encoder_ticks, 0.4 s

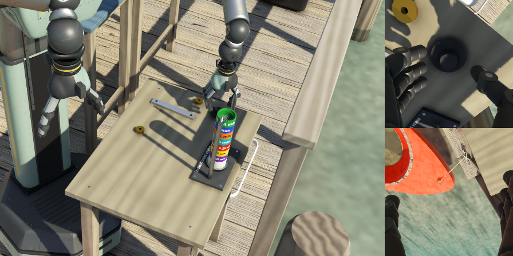R joints -40 141 55 107 -79 35 60, 496 -243 433, 0 0 -100, 0 100 0, 126, tips 0 -75 145, 23 74 147, 0 74 147, -23 74 147. L joints 89 70 -123 104 -57 -9 -3, 414 428 55, 0 1 -100, 58 82 0, 56, tips 0 37 145, 23 -36 146, 0 -36 147, -23 -36 146. Torso joints 791. Base. Camera 1297 -751 1334, -46 55 -70, 69 72 11
1595,3656,2675,3271,1148,2451,2733,126,0,-75,145,23,74,147,0,74,147,-23,74,147,3057,2839,644,3232,1405,1948,2012,56,0,37,145,23,-36,146,0,-36,147,-23,-36,146,791,0,0,2048

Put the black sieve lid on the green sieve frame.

1596,3655,2675,3271,1148,2451,2733,126,0,-75,145,23,74,147,0,74,147,-23,74,147,3029,2824,642,3210,1434,1945,2005,21,0,19,145,23,-18,146,0,-18,147,-23,-18,146,791,0,0,2048
